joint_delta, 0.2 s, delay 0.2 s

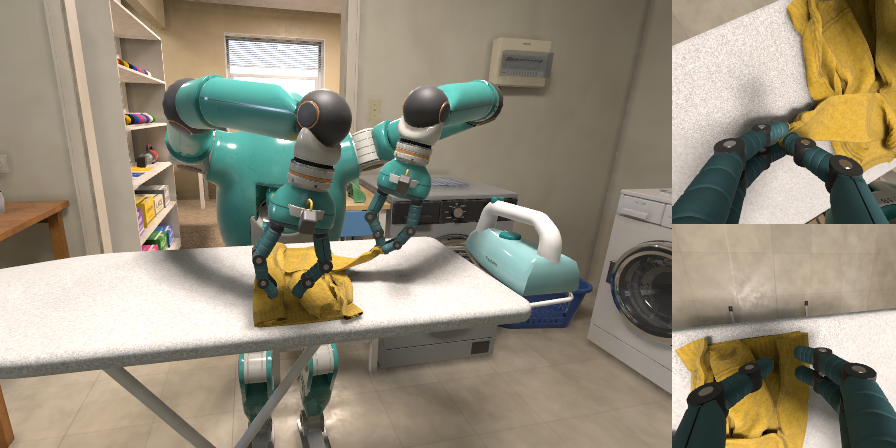R joints 138 27 -107 47 -63 93 -46, 623 -51 933, -2 -21 -98, -1 -98 21, 20, tips 0 -19 145, 12 18 146, -12 18 146. L joints 137 69 -97 98 -58 76 -66, 516 137 951, -5 -21 -98, -46 -86 21, 0, tips 0 7 146, 12 -4 147, -12 -3 146. Torso joints 368. Camera 1115 -94 1165, -94 22 -28, 22 98 2

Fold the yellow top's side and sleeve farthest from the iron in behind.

R519562528556520484512500t500499500i500500500m500501500 Lt500472483i500522487m500520489
